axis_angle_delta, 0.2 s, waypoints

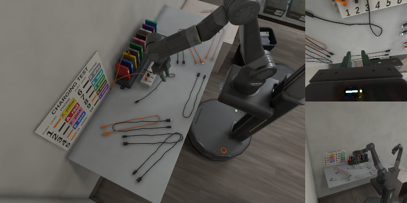R 483 222 132, -34 3 -94, -8 -100 0, 32. Base. Camera 289 785 991, 20 -41 -89, -90 -44 0

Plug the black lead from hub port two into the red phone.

position: -0.3 1.8 -0.6; rotation: 0.09 0.33 -0.94 19.7
base: 0.0 0.0 0.0
